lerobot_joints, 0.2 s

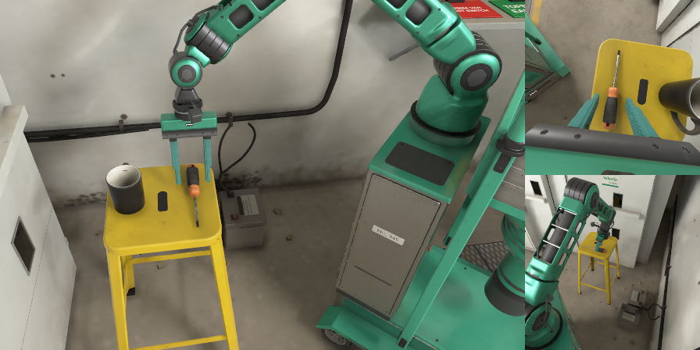R joints -36 49 4 89 -15 41 -86, 717 428 691, -18 19 -97, 71 71 0, 62. Camera 157 1019 1452, 38 -63 -68, -83 -56 6
{"j1.pos": -35.8, "j2.pos": 49.2, "j3.pos": 4.3, "j4.pos": 89.3, "j5.pos": -15.2, "j6.pos": 41.5, "j7.pos": -86.2, "grip.pos": 49}

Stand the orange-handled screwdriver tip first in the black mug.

{"j1.pos": -28.2, "j2.pos": 51.8, "j3.pos": 8.1, "j4.pos": 87.4, "j5.pos": -22.6, "j6.pos": 42.9, "j7.pos": -86.4, "grip.pos": 49}
